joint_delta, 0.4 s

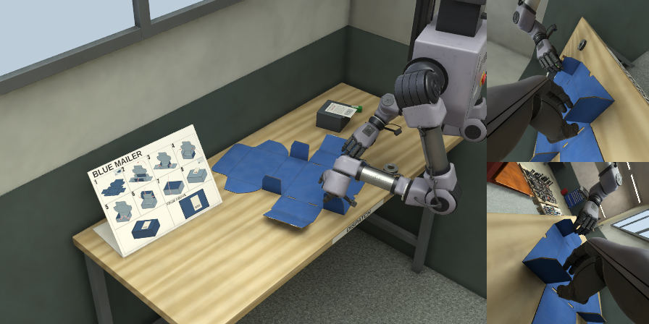R joints -26 0 123 48 -74 -100, 302 -131 71, 42 15 -89, 2 98 18, 30, tips 15 25 125, 22 69 125, 5 70 125, -13 70 122, -33 70 109. L joints -26 -2 123 46 -74 -101, 302 125 71, 43 -15 -89, -2 98 -17, 30, tips 15 -24 124, 22 -69 125, 5 -69 125, -13 -70 121, -33 -70 110. Torso joints 595. Base. Camera -286 1792 1451, 39 -71 -58, -88 -48 -1

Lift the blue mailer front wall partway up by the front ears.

R500500497501503498499t500502500i500499500m500499500r500499500l500500500 L500501496501503497501t500500500i500500500m500501500r500501500l500501500 B500500500
